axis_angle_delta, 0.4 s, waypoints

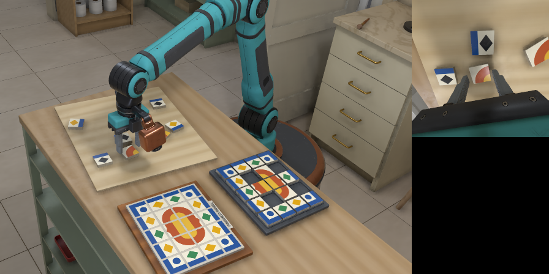R 805 60 901, 0 0 -100, -99 10 0, 53. Camera 1524 989 1824, -60 -53 -60, -71 70 9

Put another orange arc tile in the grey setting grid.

position: 0.0 0.0 -1.2; rotation: 0.14 -0.05 0.99 0.6
